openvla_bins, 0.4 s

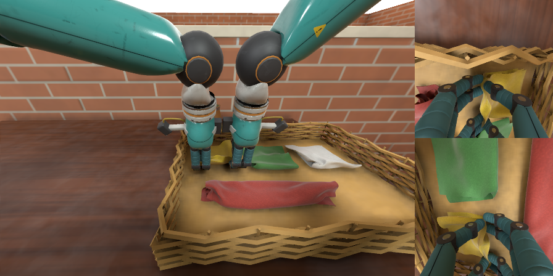R 76 55 366, -1 71 71, 2 71 -71, 0, tips 0 -7 144, 12 7 146, -12 8 146. L -15 59 362, -1 71 70, -2 -70 71, 0, tips 0 8 144, 12 -8 146, -12 -7 145. Base. Head 0 29. Camera 260, 0 -88 -48

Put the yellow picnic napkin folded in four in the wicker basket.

128 134 127 120 129 127 0 128 122 131 128 133 130 128 133 130 128 134 127 120 128 128 1 128 131 130 128 126 129 128 126 130 128 128 128 128 128
